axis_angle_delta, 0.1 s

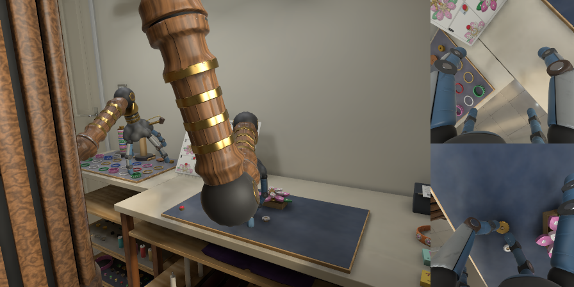R 518 -169 43, 0 0 -100, 53 -85 0, 23, tips 0 -21 179, 146 0 157, 0 21 179, -146 0 157. L 582 354 144, 34 0 -94, 0 -100 0, 195, tips 0 110 179, 110 0 179, 0 -110 179, -110 0 179. Base. Camera -298 -603 470, 81 55 -21, 55 -83 -4

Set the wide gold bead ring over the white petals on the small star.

right position: 0.0 0.0 -0.4; rotation: 0.45 -0.85 0.27 0.1; gripper: 2.3; index: 0.0 0.0 0.0; middle: 0.0 0.0 0.0; ring: 0.0 0.0 0.0
left position: 0.0 0.0 0.0
